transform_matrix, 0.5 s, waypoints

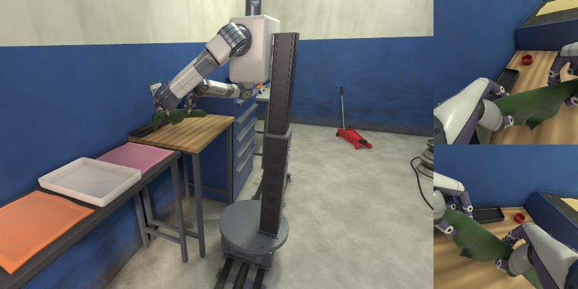R 489 -77 938, 19 22 -96, 75 -66 0, 22, tips 18 23 125, 24 61 127, 6 59 126, -10 43 56, -22 42 51. L 585 8 940, -19 -22 -96, -76 65 0, 21, tips 13 -24 125, 25 -59 126, 6 -62 127, -10 -43 56, -22 -42 51. Base. Camera -284 1140 1343, 39 -83 -41, -91 -41 -3
right matrix: 0.633 0.749 0.193 0.489 0.717 -0.662 0.218 -0.077 0.291 0.000 -0.957 0.938; gripper: 0.022; thumb: 0.018 0.023 0.125; index: 0.024 0.061 0.127; middle: 0.006 0.059 0.126; ring: -0.010 0.043 0.056; little: -0.022 0.042 0.051
left matrix: -0.624 -0.757 -0.192 0.585 -0.725 0.653 -0.220 0.008 0.292 0.001 -0.956 0.940; gripper: 0.021; thumb: 0.013 -0.024 0.125; index: 0.025 -0.059 0.126; middle: 0.006 -0.062 0.127; ring: -0.010 -0.043 0.056; little: -0.022 -0.042 0.051
base: 0.000 0.000 0.000

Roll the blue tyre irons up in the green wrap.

right matrix: 0.588 0.789 0.179 0.551 0.755 -0.615 0.229 -0.117 0.290 0.000 -0.957 0.954; gripper: 0.007; thumb: 0.017 0.047 0.119; index: 0.022 0.048 0.122; middle: 0.006 0.050 0.122; ring: -0.011 0.044 0.056; little: -0.021 0.042 0.051
left matrix: -0.579 -0.798 -0.167 0.645 -0.765 0.602 -0.228 -0.027 0.282 -0.004 -0.959 0.959; gripper: 0.007; thumb: 0.017 -0.046 0.119; index: 0.022 -0.049 0.123; middle: 0.005 -0.050 0.122; little: -0.021 -0.041 0.052
